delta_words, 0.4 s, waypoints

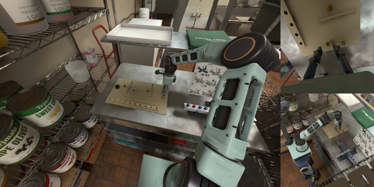R 187 601 543, 0 100 0, 23 0 97, 45. Base. Camera 678, 0 75 66, 100 0 0

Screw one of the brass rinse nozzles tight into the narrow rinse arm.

R right 1 down 32 away 3 tipaway 0 close 14
